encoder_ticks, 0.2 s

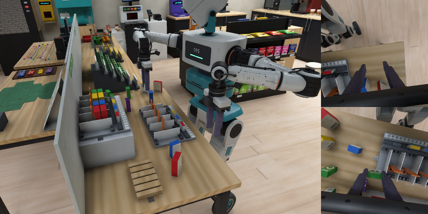R joints 101 57 -93 129 -82 91 81, 349 -215 164, 1 0 -100, 18 98 0, 43. L joints 97 82 -88 130 95 -96 -146, 328 341 163, 1 1 -100, 24 97 1, 54. Torso joints 398. Base. Camera 912 887 706, -45 -75 -49, -85 53 -3
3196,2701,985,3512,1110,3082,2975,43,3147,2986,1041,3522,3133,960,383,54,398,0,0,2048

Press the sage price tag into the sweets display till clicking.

3194,2602,999,3577,1126,3065,3161,33,3147,2987,1041,3522,3133,961,383,54,397,0,0,2048
